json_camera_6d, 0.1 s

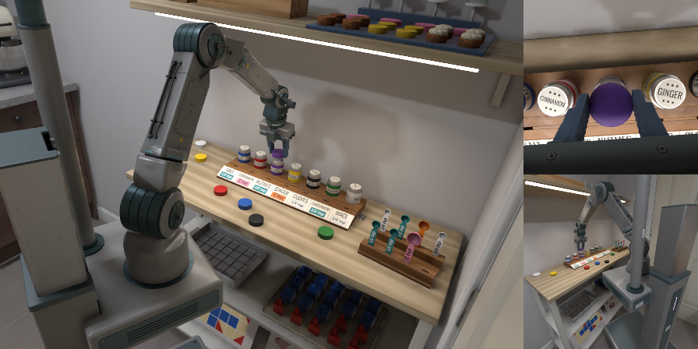R 59 -79 1306, 9 73 68, 84 31 -44, 45. Base. Camera 1544, 6 -86 -50
{"arm": {"position": [0.059, -0.079, 1.306], "rotation": [0.533, -0.608, 0.588, 0.841, 0.308, -0.445], "gripper": 0.045}, "base": [0.000, 0.000, 0.000]}

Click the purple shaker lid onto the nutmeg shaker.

{"arm": {"position": [0.058, -0.080, 1.307], "rotation": [0.533, -0.609, 0.587, 0.841, 0.307, -0.445], "gripper": 0.035}, "base": [0.000, 0.000, 0.000]}
